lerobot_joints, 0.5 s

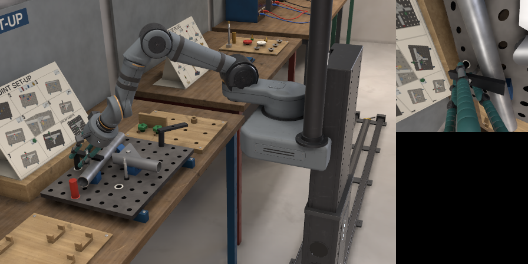R joints -1 -35 56 100 74 -29 33, 721 225 78, 66 -1 -76, -66 -49 -57, 35. Torso joints 860. Base. Camera -300 1414 917, 38 -81 -45, -91 -41 -4
{"j1.pos": -0.7, "j2.pos": -35.4, "j3.pos": 55.7, "j4.pos": 100.3, "j5.pos": 74.1, "j6.pos": -29.5, "j7.pos": 33.0, "grip.pos": 27, "t1.pos": 859.7, "forward.pos": 0.0, "left.pos": 0.0, "turn_left.pos": 0.0}

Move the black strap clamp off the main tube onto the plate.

{"j1.pos": -2.6, "j2.pos": -33.0, "j3.pos": 52.0, "j4.pos": 102.4, "j5.pos": 76.7, "j6.pos": -28.5, "j7.pos": 29.1, "grip.pos": 19, "t1.pos": 859.9, "forward.pos": 0.0, "left.pos": -0.1, "turn_left.pos": 0.0}
